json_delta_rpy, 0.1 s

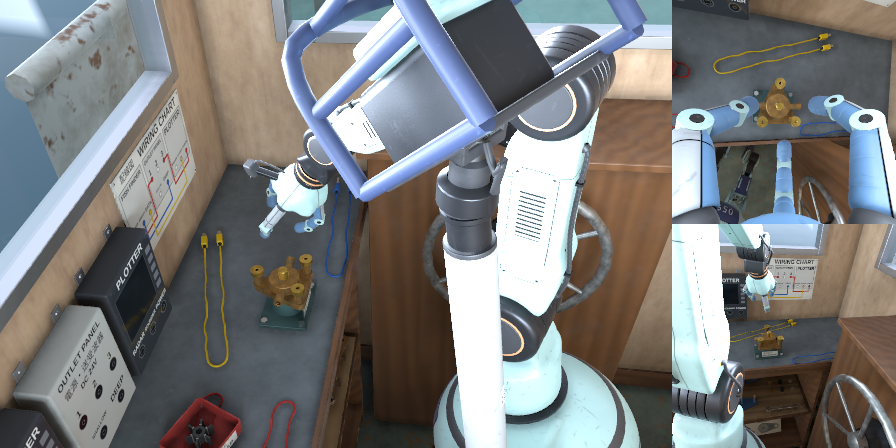R 402 11 270, 52 2 -85, 0 -100 -2, 60, tips 0 -38 147, 33 19 147, -33 19 147. Base. Camera -201 651 1010, 45 -60 -66, -83 -56 -5

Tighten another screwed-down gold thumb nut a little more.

{"done": true}
